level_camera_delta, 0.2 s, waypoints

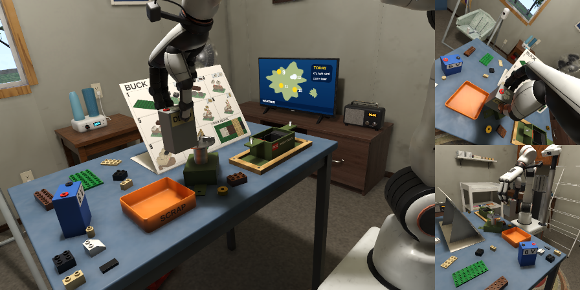R -110 168 647, 0 100 1, -67 -1 74, 41, tips 21 37 176, 33 99 178, 8 99 177, -14 60 80, -31 60 72. Base. Camera 398, -3 37 93, 100 9 0

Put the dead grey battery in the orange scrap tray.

R465515466499500500485t502528491i498485496m500486495r500500500l501500500 B500500500
